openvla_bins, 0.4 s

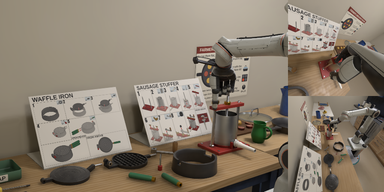R 311 32 1828, -4 97 25, 19 -24 95, 25, tips 21 34 176, 20 100 178, 9 61 105, -14 57 94, -31 56 84. Base. Camera 691, 4 -97 -24

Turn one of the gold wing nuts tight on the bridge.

121 122 152 127 138 130 45 128 128 128 128 127 128 128 128 128 128 128 128 128 128 128 128 128 128
